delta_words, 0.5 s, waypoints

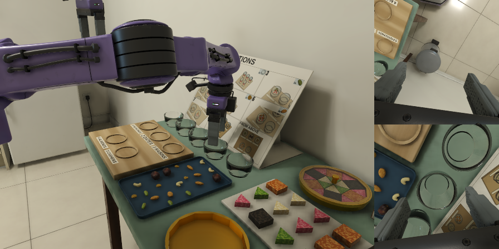R 96 338 701, 1 100 0, 31 0 95, 90. L -324 110 967, 0 100 0, -73 0 68, 94. Base. Camera 413, 1 41 91, 100 -3 0

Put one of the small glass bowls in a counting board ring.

R right 1 down 39 away 1 open 1 L right 0 B500500500
